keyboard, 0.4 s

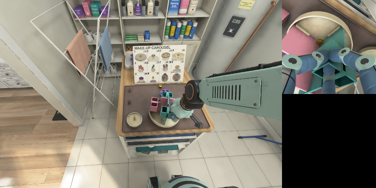R 169 500 284, -6 97 23, -100 -4 -9, 0, tips 0 -7 145, 7 4 145, -8 5 146. Base. Camera 1533, 0 76 64, 100 0 0

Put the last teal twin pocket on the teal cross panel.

> f35 s1 e1 z13
